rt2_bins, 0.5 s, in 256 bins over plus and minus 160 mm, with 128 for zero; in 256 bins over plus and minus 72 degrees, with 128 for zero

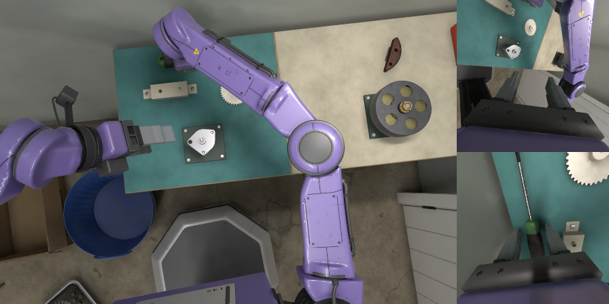R 652 -84 25, 14 0 -99, -99 3 -14, 50. L 424 -13 275, 6 -64 -77, 8 -76 64, 56. Camera 320 -127 930, 9 -1 -100, -19 -98 -1

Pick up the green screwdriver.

0 128 128 127 128 128 129 229 128 128 128 128 128 128 102
